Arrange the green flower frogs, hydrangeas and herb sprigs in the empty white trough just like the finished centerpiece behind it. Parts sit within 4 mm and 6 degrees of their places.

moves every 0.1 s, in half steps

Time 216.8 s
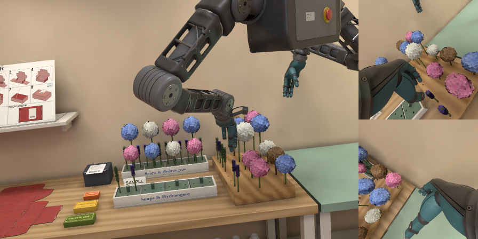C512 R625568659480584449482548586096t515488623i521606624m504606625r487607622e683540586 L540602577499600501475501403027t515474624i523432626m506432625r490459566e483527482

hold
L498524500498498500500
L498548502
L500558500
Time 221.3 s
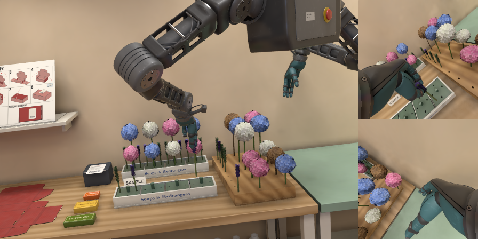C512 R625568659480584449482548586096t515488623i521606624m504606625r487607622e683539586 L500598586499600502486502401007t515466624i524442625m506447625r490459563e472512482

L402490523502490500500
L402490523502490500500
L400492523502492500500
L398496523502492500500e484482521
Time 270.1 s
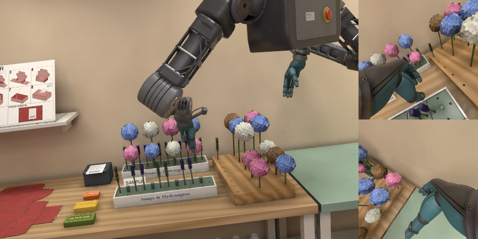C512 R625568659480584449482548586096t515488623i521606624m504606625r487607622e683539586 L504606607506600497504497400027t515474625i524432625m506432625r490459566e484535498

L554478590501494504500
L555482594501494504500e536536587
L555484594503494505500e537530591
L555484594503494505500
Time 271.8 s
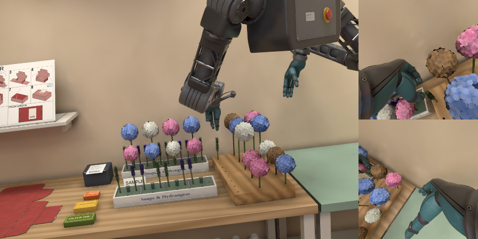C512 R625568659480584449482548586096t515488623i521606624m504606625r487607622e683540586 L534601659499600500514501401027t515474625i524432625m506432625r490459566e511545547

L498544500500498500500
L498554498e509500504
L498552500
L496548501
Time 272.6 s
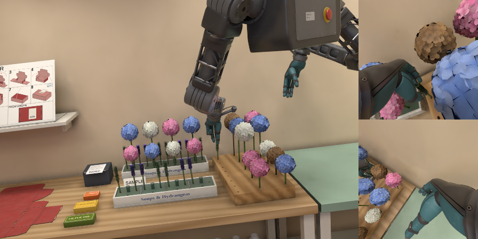C512 R625568659480584449482548586096t515488623i521606624m504606625r487607622e683539586 L533618659499600500515501401027t515474625i524432625m506432625r490459566e515546549

hold
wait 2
Lt500494500i500504500m500505500
hold
Lt500494500i500505500m500505500
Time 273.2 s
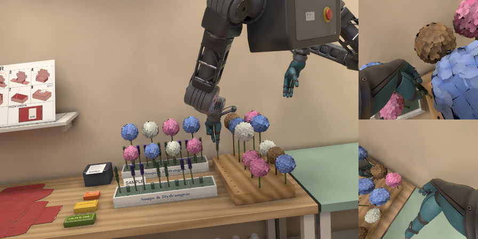C512 R625568659480584449482548586096t515488623i521606624m504606625r487607622e683539586 L533618659499600500515501401019t515469625i524436625m506436625r490459566e515546549

Lt500494500i500505500m500505500
Lt500495500i500505500m500505500
Lt500500499i500505500m500505500
Li500505500m500505500
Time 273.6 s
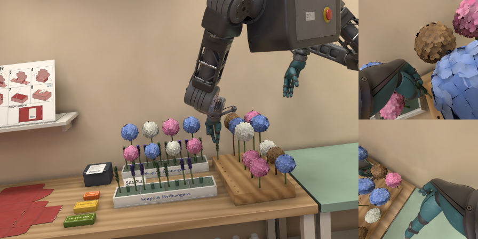C512 R625568659480584449482548586096t515488623i521606624m504606625r487607622e683539586 L533618658499600500515501401011t515467625i524441625m506441625r490459566e515546549

Li500503500m500505500
Li500499500m500505500
Lm500505500
Lt501497499i499503499m500501499
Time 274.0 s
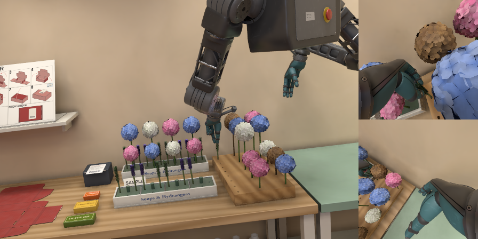C512 R625568659480584449482548586096t515488623i521606624m504606625r487607622e683539586 L533618659499600500515501401010t515469624i524442626m506446626r490459566e515546549

Lr500500498
L500488500t500496500
L500468500t500497500r500500498
L500450500i500502500r500500498
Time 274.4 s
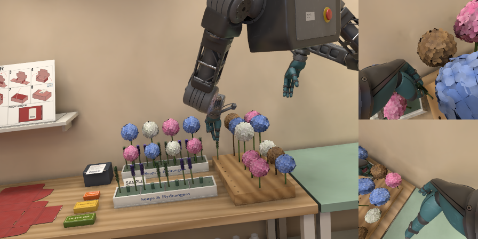C512 R625568659480584449482548586096t515488623i521606624m504606625r487607622e683539586 L533613659499600501515501401009t515468624i524443625m506446625r490459564e514546548

L500444500
L499446496
L496456489
L492468480
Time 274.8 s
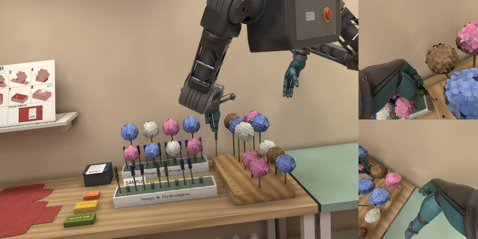C512 R625568659480584449482548586096t515488623i521606624m504606625r487607622e683539586 L532603657499600501515501401009t515468624i524443626m506446625r490459562e511545546

L489474471
L491482474
L494492487
hold
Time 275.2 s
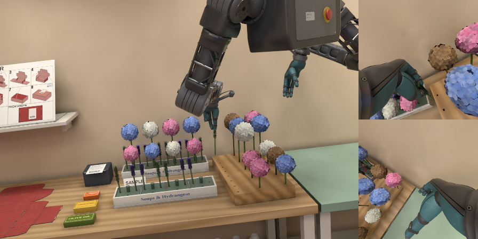C512 R625568659480584449482548586096t515488623i521606624m504606625r487607622e683539586 L531600653499600501515501401009t515468624i524443626m506446625r490459562e508546541

hold
hold
L491496466500500498500e478502469
L479494429
L471498400500500498500
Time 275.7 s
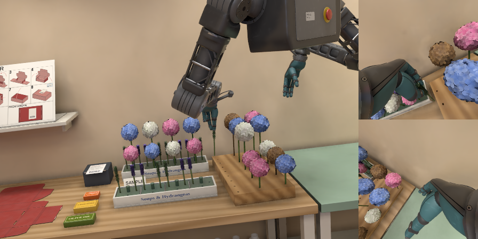C512 R625568659480584449482548586096t515488623i521606624m504606625r487607622e683539586 L529599646500600501515501401009t515468624i524443626m506446625r490459562e503547534

L472496395
L469498390500500498500
L467500389502500498500
L469502390503502496500
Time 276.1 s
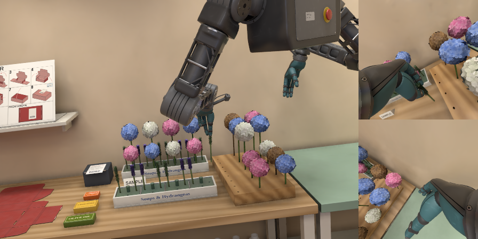C512 R625568659480584449482548586096t515488623i521606624m504606625r487607622e683539586 L522598623501600502516502401009t515468624i524443626m506446625r490459562e496546511

L471504390e462462395
L473504401500500498500e468458406
L476508416e477458420
L485518442
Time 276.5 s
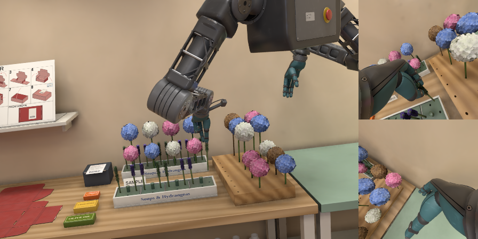C512 R625568659480584449482548586096t515488623i521606624m504606625r487607622e683540586 L516599601503600504515503401009t515468624i524443626m506446625r490459562e489537490

L492524468500500500500
L496518487
hold
hold
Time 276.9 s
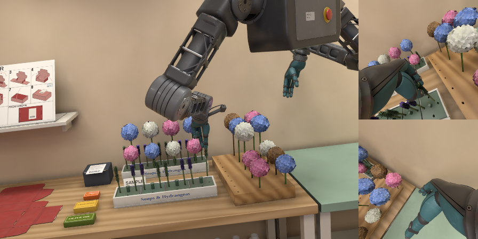C512 R625568659480584449482548586096t515488623i521606624m504606625r487607622e683539586 L515603597503600504515503401009t515468624i524443626m506446625r490459562e489535486

hold
L510506492
L517512485
L512518490
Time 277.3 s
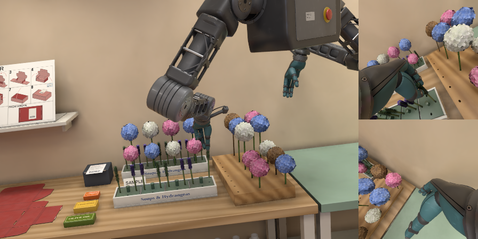C512 R625568659480584449482548586096t515488623i521606624m504606625r487607622e683539586 L517604595503600504515503401009t515468624i524443626m506446625r490459562e490536485

L502520500
L495520505
L495522505
L495522503
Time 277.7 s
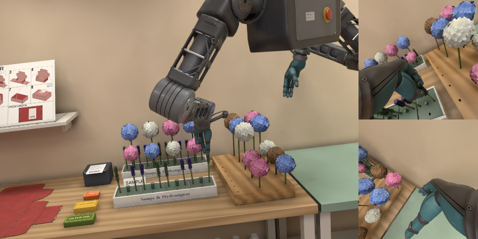C512 R625568659480584449482548586096t515488623i521606624m504606625r487607622e683539586 L516609596503600503515503401009t515468624i524443626m506446625r490459562e491537486

L499520504
L500512502
L500504500
hold
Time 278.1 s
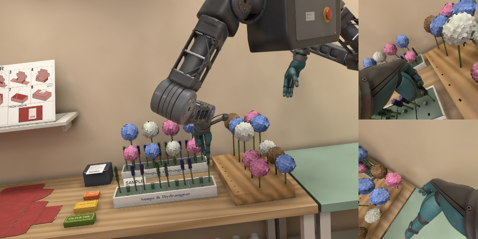C512 R625568659480584449482548586096t515488623i521606624m504606625r487607622e683539586 L516611596503600504515503401009t515468624i524443626m506446625r490459562e492538486

hold
L496512501500500498500
L492524500503500496500
L492528500503500496500
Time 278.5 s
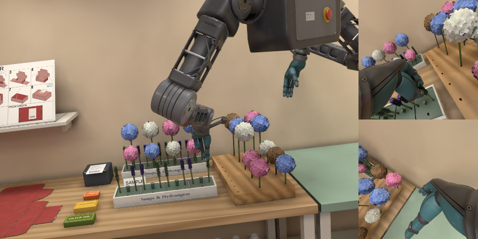C512 R625568659480584449482548586096t515488623i521606624m504606625r487607622e683539586 L515615596504600505515504401009t515468624i524443626m506446625r490459562e492538487

L494526501501500496500
L496516501
hold
hold
Lt501498499
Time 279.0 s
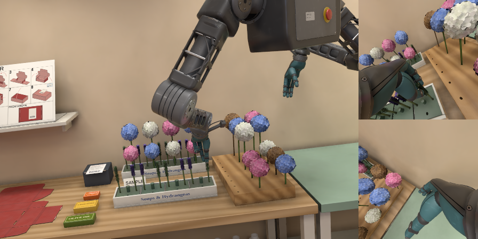C512 R625568659480584449482548586096t515488623i521606624m504606625r487607622e683539586 L515617596506600505515504401008t515468624i524443626m506446625r490459562e493539487

Lt500499500i500501500
Lt500501500i500499500m500499500
Lt500504500i500497500m500496500
Lt500505500i500494500m500494500
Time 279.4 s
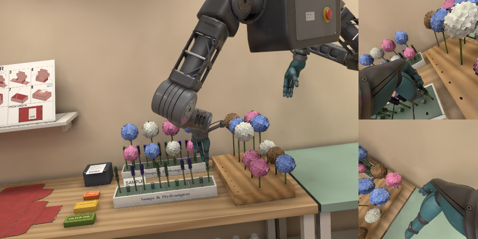C512 R625568659480584449482548586096t515488623i521606624m504606625r487607622e683539586 L515617596506600505515504401010t515469624i524443626m506446625r490459562e493539487

Lt500516500i500482499m500481500r500500502
Lt500525500i499477500m500476501r500500503
Lt500530500i500468500m500472502
Lt500519500i500477500m500476500r500500502
